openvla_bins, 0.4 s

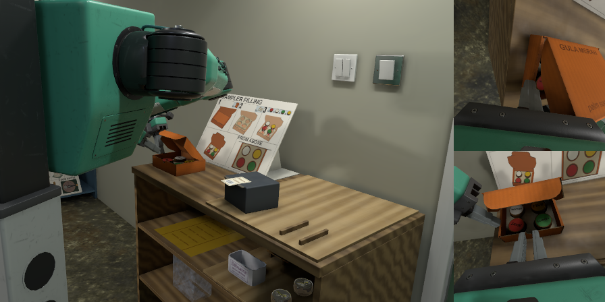R -256 -8 1347, 59 47 66, 65 21 -73, 13. L -256 0 1473, 25 96 -10, 60 -23 -76, 0. Base. Camera 1216, 3 -97 -24

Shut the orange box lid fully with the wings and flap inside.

132 108 126 103 96 114 46 128 128 128 128 128 128 0 128 128 128
